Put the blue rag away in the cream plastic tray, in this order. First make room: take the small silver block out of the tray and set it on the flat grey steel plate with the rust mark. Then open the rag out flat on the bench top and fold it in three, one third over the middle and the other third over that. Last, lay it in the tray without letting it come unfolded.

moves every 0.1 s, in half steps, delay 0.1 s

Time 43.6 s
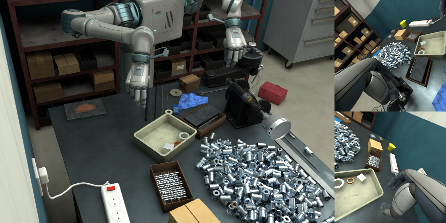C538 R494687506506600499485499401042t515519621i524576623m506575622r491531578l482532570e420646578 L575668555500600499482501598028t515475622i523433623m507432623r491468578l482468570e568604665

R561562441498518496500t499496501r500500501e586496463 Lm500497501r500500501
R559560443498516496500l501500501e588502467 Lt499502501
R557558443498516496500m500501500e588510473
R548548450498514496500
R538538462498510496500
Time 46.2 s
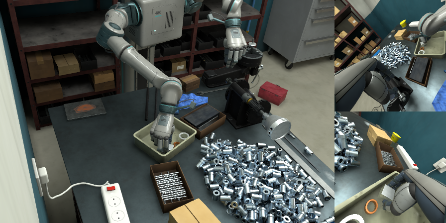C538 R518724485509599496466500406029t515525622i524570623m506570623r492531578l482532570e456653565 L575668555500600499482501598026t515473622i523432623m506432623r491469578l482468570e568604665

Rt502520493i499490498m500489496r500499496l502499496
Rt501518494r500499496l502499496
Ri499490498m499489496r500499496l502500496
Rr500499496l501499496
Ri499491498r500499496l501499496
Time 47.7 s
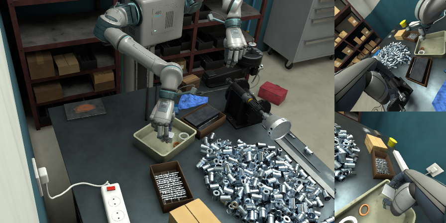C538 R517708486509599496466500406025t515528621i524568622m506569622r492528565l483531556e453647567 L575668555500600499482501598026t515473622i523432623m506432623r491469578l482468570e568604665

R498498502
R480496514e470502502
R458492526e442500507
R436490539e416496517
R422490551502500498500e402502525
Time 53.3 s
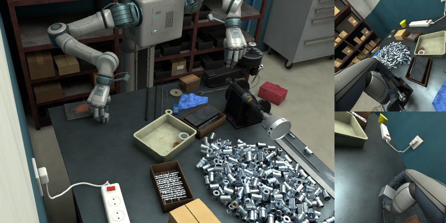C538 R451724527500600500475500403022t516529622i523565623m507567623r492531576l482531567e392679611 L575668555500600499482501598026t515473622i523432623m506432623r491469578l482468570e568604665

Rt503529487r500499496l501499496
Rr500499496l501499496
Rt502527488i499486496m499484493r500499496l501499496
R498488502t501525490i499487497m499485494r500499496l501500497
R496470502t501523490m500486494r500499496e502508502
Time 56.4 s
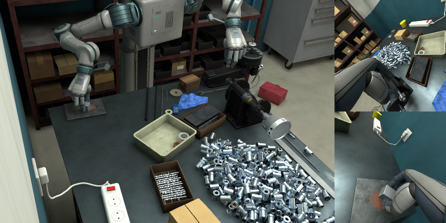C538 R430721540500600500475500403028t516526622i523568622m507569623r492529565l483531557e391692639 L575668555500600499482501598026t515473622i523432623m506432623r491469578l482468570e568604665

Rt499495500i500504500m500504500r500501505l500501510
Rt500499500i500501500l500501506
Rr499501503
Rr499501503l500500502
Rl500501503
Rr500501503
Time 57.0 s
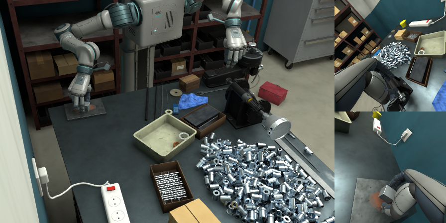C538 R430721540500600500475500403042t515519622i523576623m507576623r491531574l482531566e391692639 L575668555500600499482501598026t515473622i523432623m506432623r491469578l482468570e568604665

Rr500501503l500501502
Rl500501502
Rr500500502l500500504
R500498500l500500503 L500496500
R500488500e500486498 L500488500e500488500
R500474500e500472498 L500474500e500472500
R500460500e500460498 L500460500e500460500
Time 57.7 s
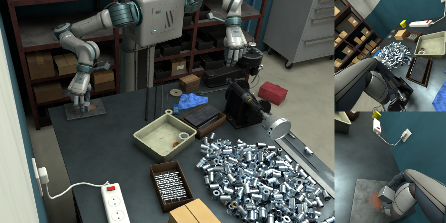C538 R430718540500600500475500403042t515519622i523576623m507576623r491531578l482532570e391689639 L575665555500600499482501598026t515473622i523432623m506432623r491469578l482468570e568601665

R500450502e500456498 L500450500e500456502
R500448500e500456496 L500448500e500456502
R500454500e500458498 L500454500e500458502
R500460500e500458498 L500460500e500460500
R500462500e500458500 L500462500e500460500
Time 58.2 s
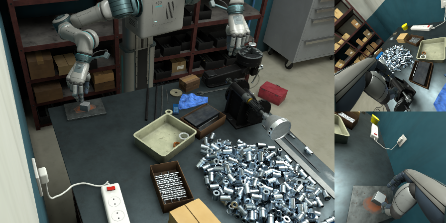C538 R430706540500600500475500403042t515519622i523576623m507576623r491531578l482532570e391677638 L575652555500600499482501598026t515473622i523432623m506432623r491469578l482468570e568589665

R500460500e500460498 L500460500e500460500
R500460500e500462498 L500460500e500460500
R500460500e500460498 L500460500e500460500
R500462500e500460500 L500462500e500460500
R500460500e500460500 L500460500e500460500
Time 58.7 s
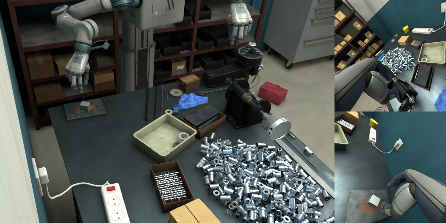C538 R430696540500600500475500403042t515519622i523576623m507576623r491531578l482532570e391668638 L575643555500600499482501598026t515473622i523432623m506432623r491469578l482468570e568581665

R500460500e500460498 L500460500e500458500
R500464500e500460500 L500464500e500460500
R500476500e502464502 L500476500e500462498
R498488500 L500488500e500478498
hold
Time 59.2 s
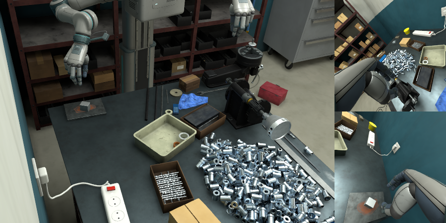C538 R430687540500600500475500403042t515519622i523576623m507576623r491531578l482532570e391658639 L575634555500600499482501598026t515473622i523432623m506432623r491469578l482468570e568570665

hold
hold
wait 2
R506500500502498500500
R516500498502494496500
R534500496502484492500
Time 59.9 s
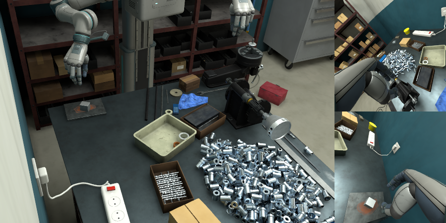C538 R431687540500600500476500403042t515519622i523576623m507576623r491531578l482532570e391657638 L575634555500600499482501598026t515473622i523432623m506432623r491469578l482468570e568569665

R556500497502474490500e496492484
R576498499502466486500e494486478
R594494503502460480500e494484474
R612490509502452476500e496482466
R624484515502446472500e496480460
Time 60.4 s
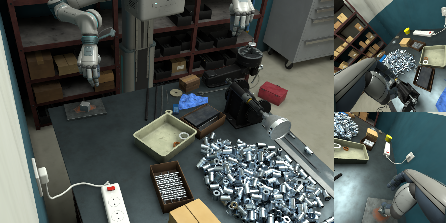C538 R448687540511599504502504400042t515519622i523576623m507576623r491531578l482532570e390654633 L575634555500600499482501598026t515473622i523432623m506432623r491469578l482468570e568569665

R636476523498442466500e498478456
R642466533496440462500e500476452
R646454543496440458500e502474446 L500500500
R642444547494446454500e507468442
R638438549492452450500e509466442
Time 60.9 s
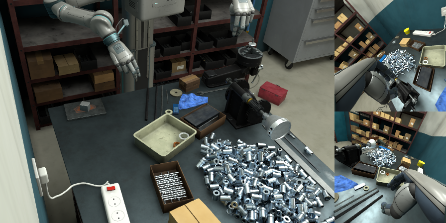C538 R489677550538591517557492418042t515519622i523576623m507576623r491531578l482532570e391646617 L575634555500600499482501598026t515473622i523432623m506432623r491469578l482468570e568569665

R630432547492458446500e517468438
R618428539492470446500e521466438
R606432527494482450500e525468438
R596440515496494456500e531466436
R586454501498506464500e533462438
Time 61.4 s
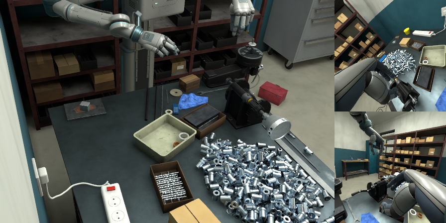C538 R519660560566570527568461438042t515519622i523576623m507576623r491531578l482532570e395638603 L575634555500600499482501598026t515473622i523432623m506432623r491469578l482468570e568569665

R576474489500516474500
R564496477502524486500
R554518470502530498500
R540544468502534512500e550468448
R528566470504534526500e552472454
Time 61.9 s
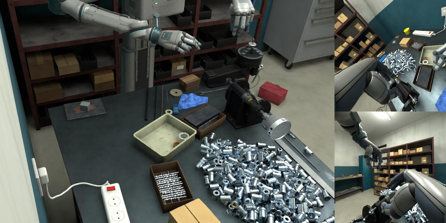C538 R540656556581557514548450428042t515519622i523576623m507576623r491531578l482532570e408626584 L575634555500600499482501598026t515473622i523432623m506432623r491469578l482468570e568569665

R514584476506532536500e552474458
R500590484504530542500e548472464
R488594496504524548500e548476468
R478590506504518550500e548478472
R468586512506516552500e548476474
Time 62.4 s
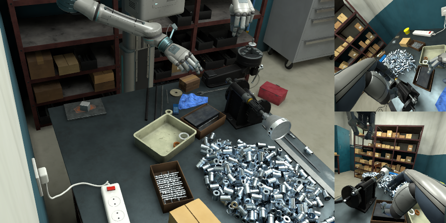C538 R541680551557582498542469415042t515519622i523576623m507576623r491531578l482532570e421620575 L575634555500600499482501598026t515473622i523432623m506432623r491469578l482468570e568569665

R462576516506512550500e542482480
R460564520506508546500e538484484
R462552520506504540500e532486488
R468538518506502532500e526488490
R474530514506502526500e522490492
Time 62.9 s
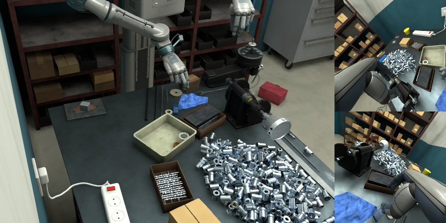C538 R530698555522598499543489410042t515519622i523576623m507576623r491531578l482532570e429616572 L575634555500600499482501598026t515473622i523432623m506432623r491469578l482468570e568569665

R484518510504502516500e516494496
R492508504502500508500
hold
hold
hold
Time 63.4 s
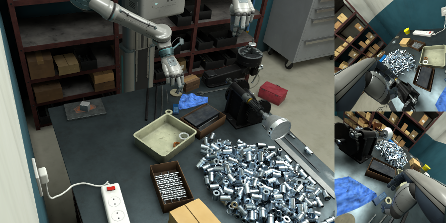C538 R525702557508600501543498410042t515519622i523576623m507576623r491531578l482532570e432615571 L575634555500600499482501598026t515473622i523432623m506432623r491469578l482468570e568570665

hold
L500502500
L498514500500504502500
L496534500500512504500
L494560500498520508500
L490580502496524510500e546526492
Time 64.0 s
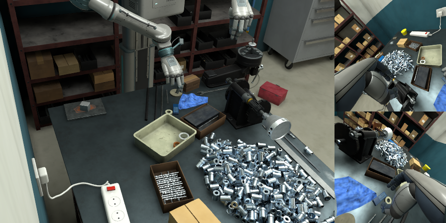C538 R525702557508600501543498410042t515519622i523576623m507576623r491531578l482532570e432615571 L573641555497600499490501600026t515473622i523432623m506432623r491469578l482468570e573572664

L484600508492530512500e554536490
L478610514488532512500e566550493
L474618520484530512500e574564497
L474616526480528512500e574572501
L474614532478524510500e572578507
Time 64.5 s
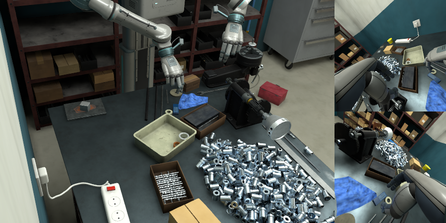C538 R525702557508600501543498410042t515519622i523576623m507576623r491531578l482532570e432615571 L567670559485598489517513598026t515473622i523432623m506432623r491469578l482468570e590586662

L476602536478516506500
L478596540478510502500
L482582542480506498500
L488570540484502496500e542566526
L492554534486500496500
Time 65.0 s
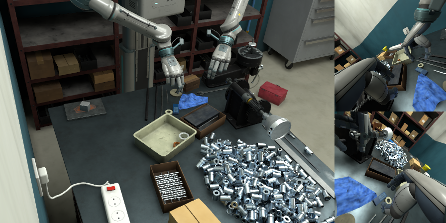C538 R526702557508600501543498410042t515519622i523576623m507576623r491531578l482532570e432615571 L562694568483595473526531592026t515473622i523432623m506432623r491469578l482468570e604606667

L496544530490498494500
L498526520e512526512
L498514512498500498500
hold
hold
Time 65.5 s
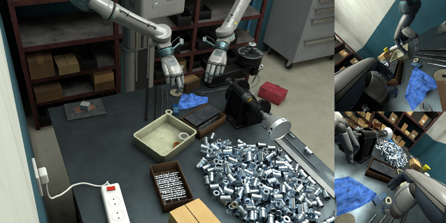C538 R526702557508600501543498410042t515519622i523576623m507576623r491531578l482532570e432615571 L561701573486594468526535590026t515473622i523432623m506432623r491469578l482468570e608613671

hold
R512512516500498500500t500505500i500494499m500494499 L498516498508502498500
R528526534500496500500 L498532496516504496500
R542538548498494500500i500495500m500495500 L498544492522506494500
R549546556498494500500t500499500i500501500m499500500e582520479 L498550492526506494500
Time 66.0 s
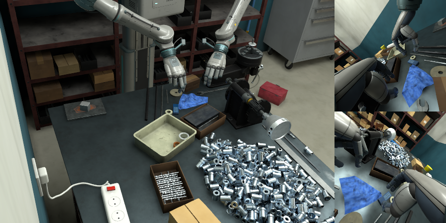C538 R531707564508600501546497411032t515523622i523570623m507571623r491531578l482532570e441615568 L561707573488597478529525592026t515473622i523432623m506432623r491469578l482468570e604611664

R547548556500494500500t500507498i500498500m500497499r500500498l501500500e578526483 L498550492526506494500
R538548552500494500500t500503500i500499500m500499500r500500499l500500501e572528489 L498546494524506494500
R524544538500496500500t500507498i500496499m500496499r500500498l501500500e552524492 L496540494522506494500
R512540524t501513496i499492498m500492498r500499496l501500497e534524496 L498532496516504496500
R504524510t500501500i500499500m500499500r500499500l500501501 L498518498508502498500
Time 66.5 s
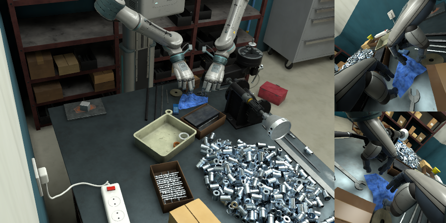C538 R539718575508600501549497413024t515529620i523567622m506568622r491531577l482532570e457621565 L561718572491600498534505594026t515473622i523432623m506432623r491469578l482468570e595610651

Rt500503500i500499500m500499500r500499498l500500499
Rt499491503i501505501m500505502r500500502l500501502
R500498500m500504501
R500500500t500493502i501505501m500505501r500501501 L500502500
R500510500l500500501 L500512498
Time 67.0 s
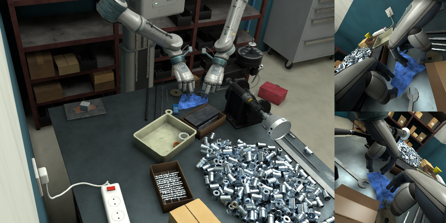C538 R539720576508600501549497413027t515527622i524569623m506569623r492531578l482533570e459623565 L560719572492600500535503594026t515473622i523432623m506432623r491469578l482468570e593610649

R498522500t500498500i500502500 L500522498
R498524500 L500524500
R498522500 L500520500
R498518500 L500516500
R498516500 L498516500
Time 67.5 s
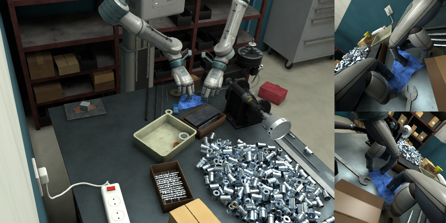C538 R539725576508600501549497413032t515524622i524571623m506571623r492532578l482532570e460626565 L561724571492600500535503594026t515473622i523432623m506432623r491469578l482468570e593614648

hold
L500510502502500500500m500499500
R500510498 Lt500501500
hold
Rt500503501i500496500m500495500 Lt500496501i500506500m500503501
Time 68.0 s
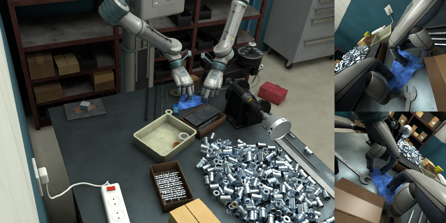C538 R539726576508600501549497413031t515525621i524571623m506571623r492532578l482532570e461626565 L560725571492600500534503594026t515473621i523432623m506432622r491469578l482468570e593615648

R500508498 L500506500
R500506498t500504500i500496500m500495500 Li500507499m500504500
Rt500504500i500496500m500495500 Lt500495500i500505499m500505500
Rt500504500i500496500m500495500 L502506502t500495500m500505500
Ri500496500m500495500 Lm500504500
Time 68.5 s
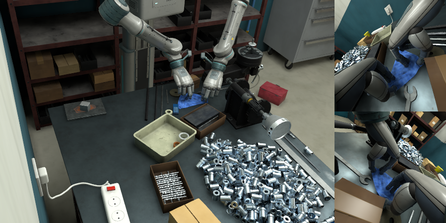C538 R539726576508600501549497413020t515529622i524565623m506564623r492532578l482532570e461626565 L560725571492600500534503594012t515467622i523440622m506438623r491469578l482468570e593615648

Rt500503500i500496499m500495500 Lt500496500m500504500
Rt500503500i500496499m500495500 Lt500496500m500504500
Rt500503500m500495500 L500506500t500496500m500504501
Rt500503500m500495500 Lt500496500i500496501m500504501
Rt500503500m500495500 Lt500496500m500504500
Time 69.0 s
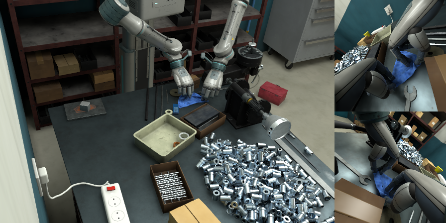C538 R539726576508600501549497413008t515534622i524560622m507556623r492532578l482532570e461626565 L560725571492600500534503594002t515460622i523440622m506446623r491469578l482468570e593615648

Rt500504500m500495500 Lt500496500m500505500
Rt500501500m500495500 Lt500495500m500502500
Rt500498500i500503501m500495500 Lt500494499m500500499
Rt500499500i500505501 Lt500495498i500503500m499503499r500500499
Rt500505499i500502500m499498499r500499499l501500500 Lt500491496i500505499m499507498r500501497l501500498
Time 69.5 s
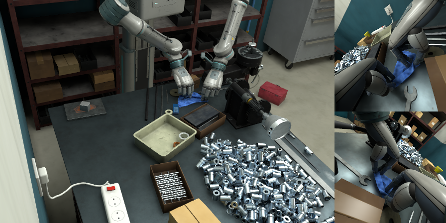C538 R540725576508600501549496413005t515536622i524562623m507551623r492532578l482532570e461626565 L560725571492600500534503594001t516458623i523437623m507446623r491469578l482468570e593615648

Rt501510497i499497499m499496497r500499496l501499497 Lt501488495i499507499m499509497r500501496l502501496
Rt501511497i499495499l502499496 Lr500501496
Rr500499496 Lr500501496l502501496
Rm499495498r500499496l502500496 Lt500488495r500501496l501501496
Rr500499496l501499496 Lr500501496l501501496
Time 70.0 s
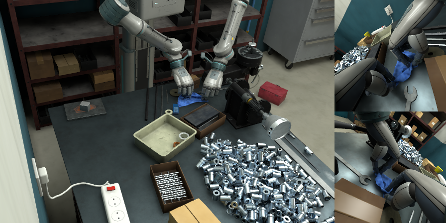C538 R539726576508600501549497413000t516541621i523559622m506551622r492530574l483531566e461626565 L560725571492600500534503594000t516457623i523443622m506447624r492470574l483469565e593615648

Ri500499500m499494498r500499496l501499496 Lr500501496l501501496
Rt500507497r500499496l501499496 Lr500501496l501500497
Rr500499496l501500497 Lr500501496
Rt500508497i500498499m500493497r500499496l500500497 Lr500501496l500499499
Rr500499496 Lr500500496l500499499
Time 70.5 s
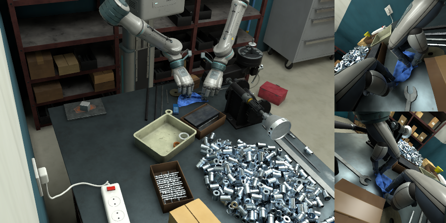C538 R540725576508600501549497413000t517542621i523558622m506551623r492529569l484530560e461626565 L560725571492600500534503594000t516457623i523443622m506447624r492472569l484470559e593615648

Ri500499500r500500496l500501498 Ll500499499
Rt499508497 Lr500500497l500499499
R498506500r500500497 Lr500500497
R498504500r500500497 L502504502
R498500500i500499500 L502500502r500499498
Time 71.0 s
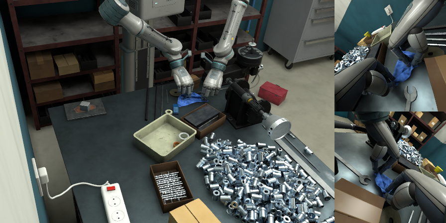C538 R539725576508600501549497413000t518542621i523557622m507551623r492528564l483531557e461626565 L560725571492600500534503594000t516457623i523443622m506447624r492472565l483469557e593615648

R498494498m499492497 L502496500r500499498
R498486496t499508497 L500486496
R498470492t499509497i500498500 L498472492m499509496
R498458488498500500500e480478502 L498458488498500500500
R496448484492500502500m498492496e484472504 L498448484492500500500
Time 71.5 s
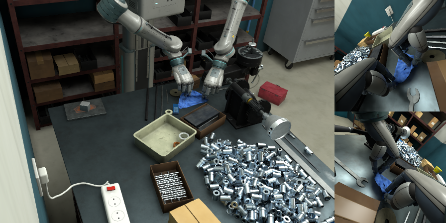C538 R539719574508600501549497413000t518542621i523557622m508551624r492528564l483531556e457622565 L560719570492600500535503594000t516457622i523443622m506448624r492471564l483469557e592610648

R496442482486500502500t498510496m498491496e488462504 L498442480486500502500
R496434480480500504500e494456506 L500434478480500504500
R496430480476500504500 L500430476476500504500
R498428480474500504500i499498499 L498430478476500504500
R498430480476500504500 L498430480476500504500
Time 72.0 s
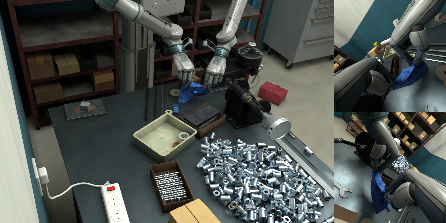C538 R538704568506599484549484415000t518542621i523557622m507550624r492528564l483531556e456613566 L560703564490598484534519592000t516457622i523443622m506448624r492471564l483469557e596606654

R498440484480500504500 L498440484478500504500
R498456490484500504500 L498458490484502504500
R500478494i500498500 L498480494
L500496498498500500500
hold
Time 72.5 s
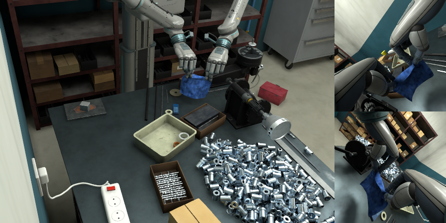C538 R537692565503596471550473418000t518542621i523557622m507550624r492528564l483531556e457603569 L559691561487595470534532588000t516457622i523443622m506448624r492471564l483469557e601606662

hold
L500500500
hold
hold
hold
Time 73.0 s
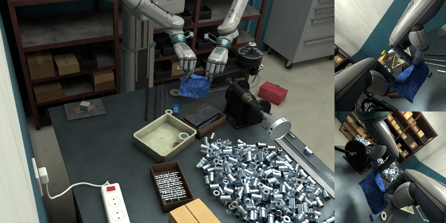C538 R537692565503596471550473418000t518542621i523556622m507550624r492528564l483531556e457603569 L559691561488595470534532588000t516457622i523443622m506448624r492471564l483469557e601606661

hold
hold
hold
hold
hold
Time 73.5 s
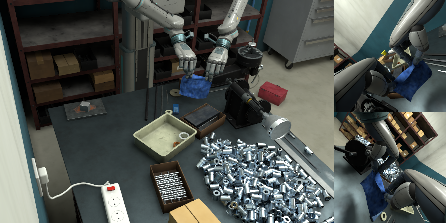C538 R537692565503596471550473418000t518542621i523556622m507550624r492528564l483531556e457603569 L559691561488595470534532588000t516457622i523443622m506448624r492471564l483469557e601606661

hold
hold
hold
hold
hold
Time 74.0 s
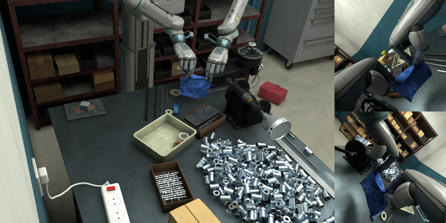C538 R537692565503596471550473418000t518542621i523556622m507550624r492528564l483531556e457603569 L559691561488595470534532588000t516457622i523443622m506448624r492471564l483469557e601606661

hold
Le508512506
hold
hold
Le508514506
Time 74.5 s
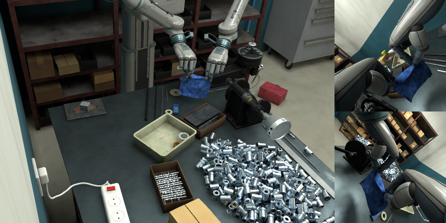C538 R537692565503596471550473418000t518542621i523556622m507550624r492528564l483531556e457603569 L559691561488595470534532588000t516457622i523443622m506448624r492471564l483469557e602608662

hold
hold
Le508514506
hold
L500500500e510520508
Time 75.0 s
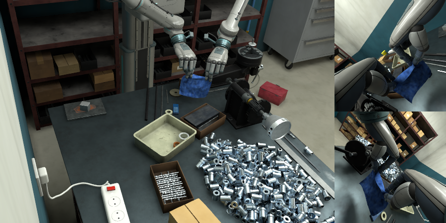C538 R537692565503596471550473418000t518542621i523556622m507550624r492528564l483531556e457603569 L559691561488595470534532588000t516457622i523443622m506448624r492471564l483469557e604610663

Le512522512
R494500498 L494502498
R476500486498498500500e466506500 L474502488498500502500e504536494
R452502472496498500500e436510501 L450504474496498502500
R426504457496496500500 L426504461496496500500
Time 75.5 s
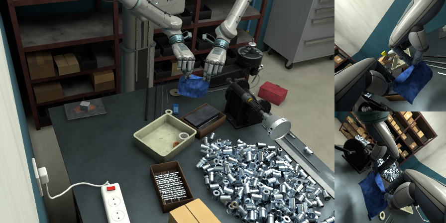C538 R534692563503595470551472418000t518542621i523556622m507550624r492528564l483531556e454604569 L556692559487594470533533588000t516457622i523443622m506448624r492471564l483469557e606617664

R410506451496494500500 L412504455496494500500
R406506449496494500500 L408504453494494500500
R412506453496496502500e370548547 L412504455494496500500
R436504467496496502500 L436502465496496500500
R460502478 L460502478496496500500e478526478
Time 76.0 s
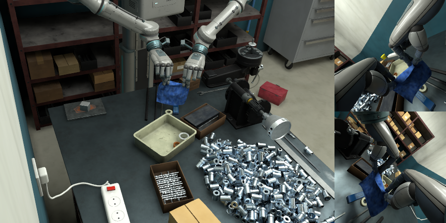C538 R510693549505594466555469422000t518542621i523556622m507550624r492528564l483531556e417614579 L532693546489593465529536588000t516457622i523443622m506448624r492471564l483469557e596631649

R468502482 L470502484e482526484
R470502482498500500500 L470502486e482516484
R474502484498496500500e462528532 L468502484498498500500e480510482
R468504482498496500500e494454514 L460502480496498500500
R448502470496498500500e522378508 L446502471496496500500
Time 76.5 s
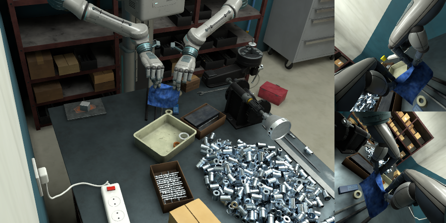C538 R503693545505594465556468424000t518542621i523556622m507550624r492528564l483531556e406623587 L525693542489592463527538588000t516457622i523443622m506448624r492471564l483469557e592635645

R428504459496498500500e542352514 L434504465496496500500
R416504453496496500500e552370518 L422504459496496500500
R410506449496496502500e550402516 L410504453494494502500
R406506447496496502500e538436514 L404504451494494502500
R406506447496494500500e522462512 L406504451494494500500e400528465
